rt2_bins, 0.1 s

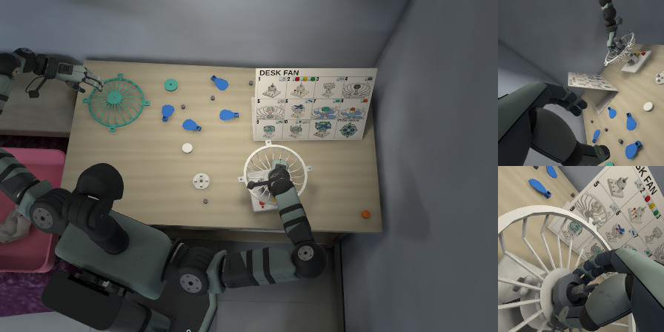R 485 -298 140, -1 -2 -100, 98 20 -1, 39, tips 13 12 104, 20 64 105, 4 64 105, -9 36 47. L 462 331 313, 14 -37 -92, -33 86 -39, 52, tips 12 -7 104, 20 -72 105, 5 -72 105, -8 -34 55. Base. Camera -70 -347 1580, 36 9 -93, 37 -93 5

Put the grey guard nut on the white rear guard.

0 128 128 128 128 128 93 179 128 128 128 128 128 128 128 128 128 128 128 128 128 128 128 128 128 128 90 128 128 128 128 128 128 128 128 128 128 128 128 128 128 128
